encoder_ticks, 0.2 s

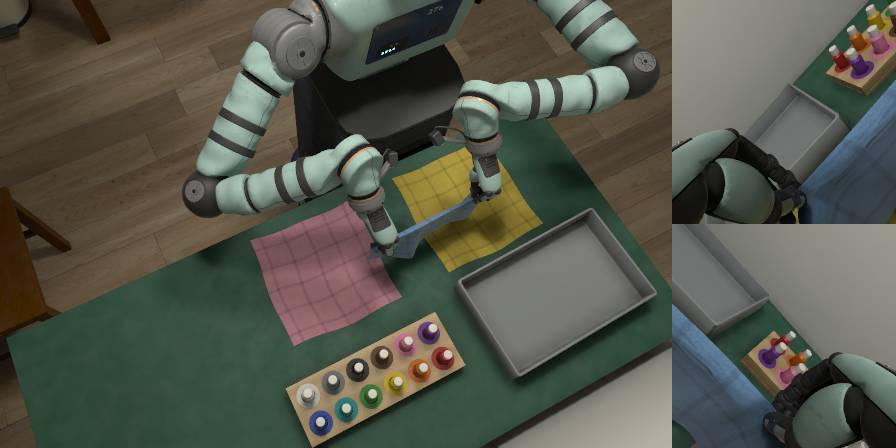R joints 35 58 -25 141 81 -120 102, 410 -212 151, 0 0 -100, 100 3 0, 0, tips 17 39 101, 18 49 105, 7 48 105. L joints 85 34 -75 126 91 -127 151, 405 5 152, 0 0 -100, -100 -2 0, 0, tips 17 -38 103, 18 -46 107, 4 -29 98. Torso joints 226. Base. Camera 684 -458 1152, -32 17 -93, 44 90 1
2445,2707,1765,3658,2969,677,3211,0,17,39,101,18,49,105,7,48,105,3020,2435,1198,3478,3084,601,3769,0,17,-38,103,18,-46,107,4,-29,98,226,0,0,2048

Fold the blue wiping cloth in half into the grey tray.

2532,2645,1677,3633,2982,606,3297,0,18,67,82,16,24,92,5,36,98,2981,2517,1218,3524,3052,630,3714,0,19,-72,80,15,-17,89,4,-29,98,227,0,0,2048
